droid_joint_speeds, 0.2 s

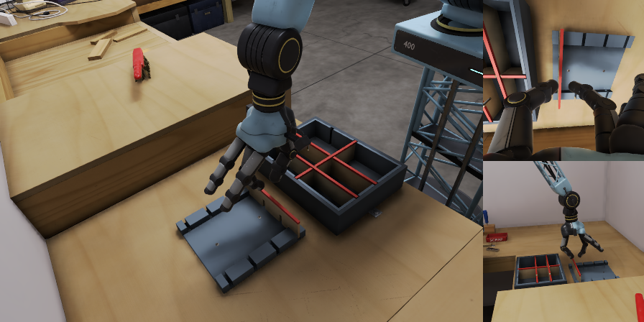R joints 3 36 13 114 -16 26 11, 679 89 123, 10 2 -99, 98 20 10, 18, tips 0 -22 176, 30 124 157, 0 20 178, -30 125 157. Torso joints 544. Camera 885 561 614, -24 -73 -65, -91 40 -12

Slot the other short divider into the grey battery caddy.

[-0.01, 0.03, -0.01, 0.00, -0.01, -0.02, 0.01, 0.88, 0.000, 0.000, 0.000, 0.000, 0.000, 0.000, 0.000, 0.000, 0.000, 0.000, 0.000, 0.000, 0.000]
